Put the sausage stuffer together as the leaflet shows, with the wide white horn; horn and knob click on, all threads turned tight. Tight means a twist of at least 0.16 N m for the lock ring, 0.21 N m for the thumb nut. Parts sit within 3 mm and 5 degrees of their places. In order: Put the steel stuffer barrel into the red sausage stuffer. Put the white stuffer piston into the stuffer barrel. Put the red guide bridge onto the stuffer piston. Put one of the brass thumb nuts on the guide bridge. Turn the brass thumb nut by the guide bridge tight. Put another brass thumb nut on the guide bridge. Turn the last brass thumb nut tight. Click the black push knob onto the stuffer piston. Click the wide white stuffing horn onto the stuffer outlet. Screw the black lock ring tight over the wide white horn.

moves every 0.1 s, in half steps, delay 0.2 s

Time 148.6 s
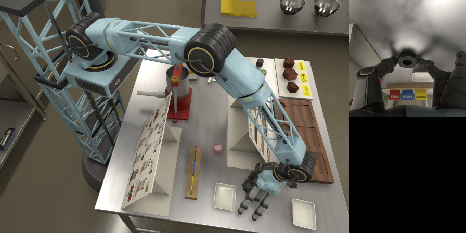C554 R572749344467594511469500405047t500463675i530619662m500533677r470616664e522613390

R501496498i500492505r500493505
R501492498i500492505m500459483r500494504
R500486500i500492505r500494504
R499482502i500492505r500498501
R500478500i500492505r500499500
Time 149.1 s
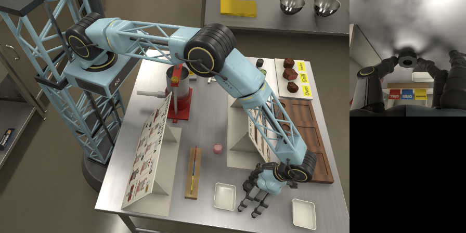C554 R573748343467594511469500405046t500464675i530607670m500533677r470606671e522612390

R500476500
R500476500i500496502r500497501
R500480500r500495502
R501486498
Ri500499500r500494503
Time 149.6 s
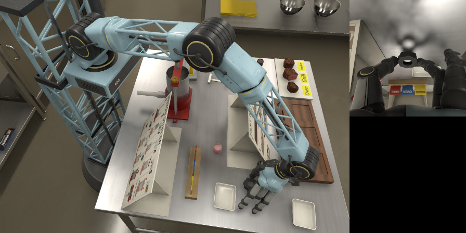C554 R572743343467594511469500405046t500464675i530598676m500533677r470602673e521608391

hold
Ri500498500r500496502
hold
R499484502
R497458500501502498500
R492426497499506494500
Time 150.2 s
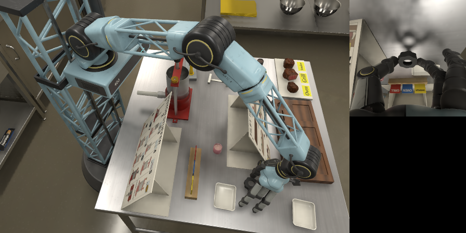C554 R573742343467594511469500405046t500464675i530595676m500533677r470596676e520607391

R482402494497510490500
R473390493495516486500e455386524
R463390490493524483500e456382544
R453396486490528480500e460386562
R444400482488528479500e455390566
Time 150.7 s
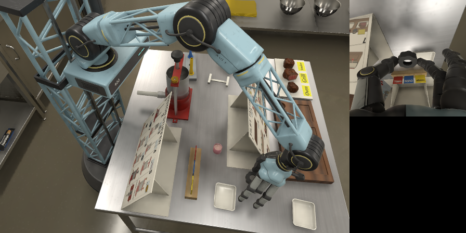C554 R570726343472596511465500406046t500464675i530594676m500533677r470595676e514589394

R434406479488528479500e439392550
R423412477487530481500
R414418475485530479500
R410426475484530481500
R404432473483530483500
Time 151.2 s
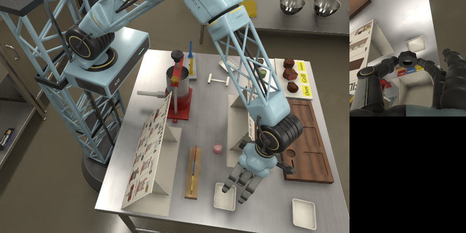C554 R557701338493600505443501418046t500464675i530595676m500533677r470595676e499561407

R401440470482530484500
R396446470479530485500
R395452468479530485500
R395458468478530486500
R393462467477530488500
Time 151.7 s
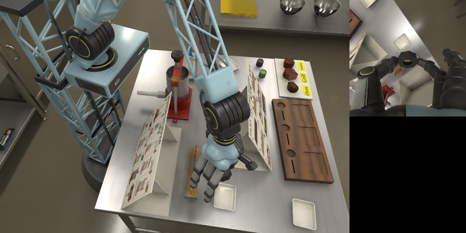C554 R531682330511599487422501438046t500464675i530595676m500533677r470595676e477540416

R392466469477530488500
R392470469477530491500
R390474468476530492500
R392476469475530494500
R390476468475530494500
